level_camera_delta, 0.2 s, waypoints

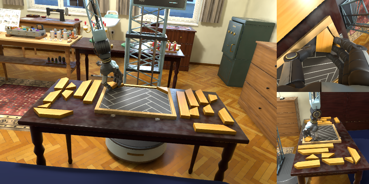R -120 564 1257, 22 95 23, 61 -32 73, 50, tips 0 -35 175, 30 41 178, 0 38 179, -30 24 176. Camera 612, 4 43 90, 100 -8 0

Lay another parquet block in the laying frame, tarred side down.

R500500500500500500504t500496500i500503500m500502500r500504500
